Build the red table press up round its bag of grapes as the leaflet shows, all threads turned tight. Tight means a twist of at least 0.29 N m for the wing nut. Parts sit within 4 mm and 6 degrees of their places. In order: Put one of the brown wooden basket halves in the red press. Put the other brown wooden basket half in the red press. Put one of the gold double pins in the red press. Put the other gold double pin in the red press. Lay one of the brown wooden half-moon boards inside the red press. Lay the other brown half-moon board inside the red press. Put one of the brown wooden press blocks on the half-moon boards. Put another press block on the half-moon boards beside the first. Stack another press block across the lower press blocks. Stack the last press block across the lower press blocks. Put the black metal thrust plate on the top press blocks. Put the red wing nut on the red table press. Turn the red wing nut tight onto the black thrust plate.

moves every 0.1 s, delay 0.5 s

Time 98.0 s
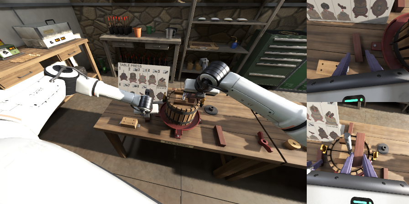C543 R552593364510582556598501482031e595549271 L488637368496587548600500508056e423545330

R500505500 L500518504
R500505500 L500515504e506505500
L500509502
R500502499500500500500
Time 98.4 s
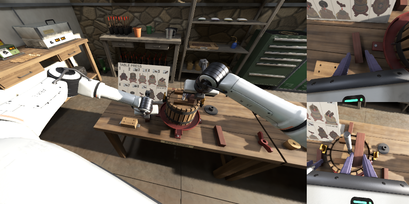C543 R552594364510582556598501482031e595550271 L488641370496588548600500508053e424547329

hold
R500502499499500500512 L500500500500500500460
R500502500 L500500500500500500460
L500500500500500500460
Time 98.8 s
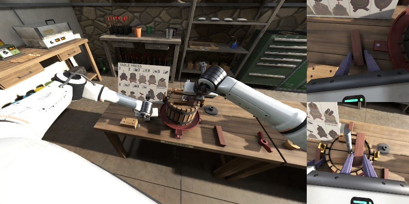C543 R552596365510582557599500483031e595551271 L488649371496588548600500507046e426551329

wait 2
L500500500500500500490
L500500500500500500490
R500499500 L500500500500500500490
hold
